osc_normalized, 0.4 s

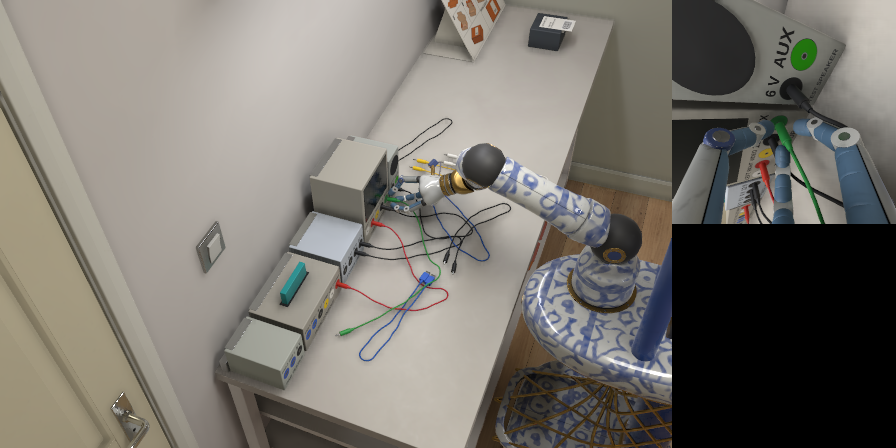R 649 -143 870, 87 21 -44, -48 19 -86, 26, tips 0 -21 147, 19 9 147, -19 9 146. Base. Camera 68 1230 2287, 35 -61 -71, -90 -43 -8

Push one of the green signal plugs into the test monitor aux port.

[-0.062, 0.007, -0.006, -0.246, -0.313, -0.119, 0.61, 0.000, 0.007, 0.001, -0.003, 0.007, 0.002, 0.007, 0.005, 0.003, 0.000, 0.000, 0.000]
